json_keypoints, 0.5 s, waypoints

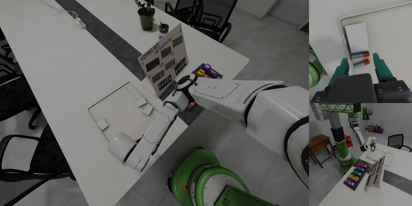R 572 227 49, 0 0 -100, 100 -2 0, 60. Base. Head -42 65. Camera 487 154 657, 31 -28 -91, -67 -74 0
{"arm": {"points": [572.0, 226.9, 169.2, 532.0, 227.8, 49.1, 612.3, 226.0, 49.3]}, "base": [0.0, 0.0, 0.000], "head": [-0.733, 1.136]}

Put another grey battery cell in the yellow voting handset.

{"arm": {"points": [572.2, 226.8, 147.1, 532.2, 228.1, 27.0, 612.5, 225.6, 27.1]}, "base": [-0.1, 0.0, 0.000], "head": [-0.733, 1.134]}
